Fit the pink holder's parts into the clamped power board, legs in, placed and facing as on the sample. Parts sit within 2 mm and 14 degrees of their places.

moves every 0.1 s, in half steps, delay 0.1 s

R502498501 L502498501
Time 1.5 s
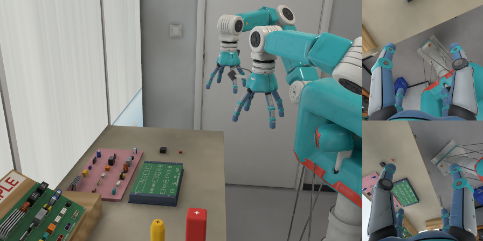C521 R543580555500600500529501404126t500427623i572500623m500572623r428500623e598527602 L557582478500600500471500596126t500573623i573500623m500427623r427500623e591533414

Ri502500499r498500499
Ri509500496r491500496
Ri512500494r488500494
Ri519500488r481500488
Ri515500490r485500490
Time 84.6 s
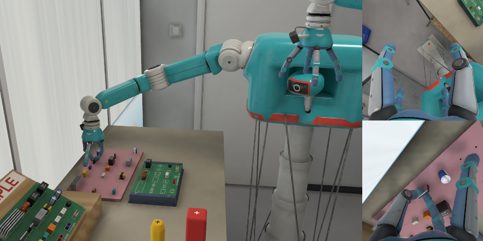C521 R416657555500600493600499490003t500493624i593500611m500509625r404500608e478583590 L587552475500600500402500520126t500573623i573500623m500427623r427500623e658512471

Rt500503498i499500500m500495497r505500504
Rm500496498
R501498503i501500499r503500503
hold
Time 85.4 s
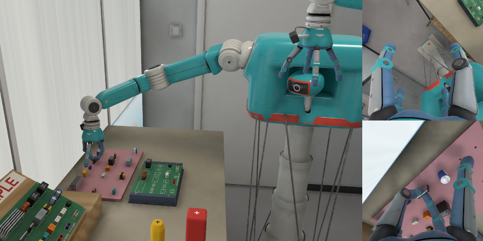C521 R416656555500600493600499490003t500493623i589500615m500509623r411500614e478583590 L587552475500600500402500520126t500573623i573500623m500427623r427500623e658512471

R532448473r501500501
R557446452
R577452433e502480524
R587460424e501490511
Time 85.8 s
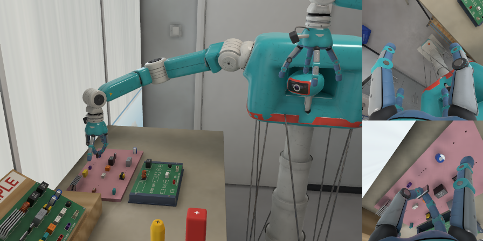C521 R421648550500600493600500490003t500493623i589500615m500509623r410500613e478576596 L587552476500600500402500520126t500573623i573500623m500427623r427500623e658512471

R591466419500502500500e498494499
R591472417
R595476414
R594482416
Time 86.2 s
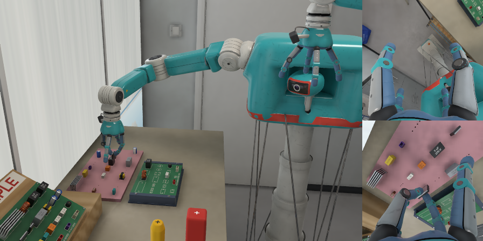C521 R442640531499600494599501490003t500493623i589500615m500509623r412500615e478575597 L587552476500600500402500520126t500573623i573500623m500427623r427500623e658512471

R593486418
R594490416
R591494419
R579500430e498538436
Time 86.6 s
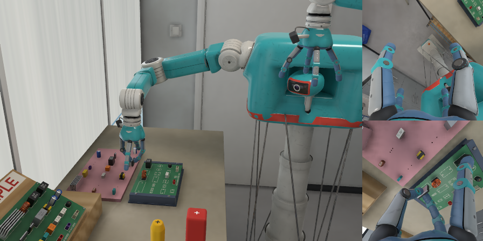C521 R462637512499600494599501489003t500493623i589500615m500509623r412500615e475576587 L587552475500600500402500520126t500573623i573500623m500427623r427500623e658512471

R564508443
R542516464
R523520482
R508514494
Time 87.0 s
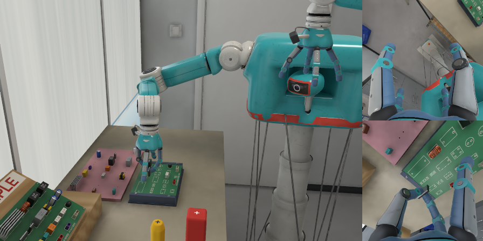C521 R476639499499600494599501489003t500493623i589500615m500509623r412500615e475584575 L587552475500600500402500520126t500573623i573500623m500427623r427500623e658512471

hold
hold
hold
hold
R500506500
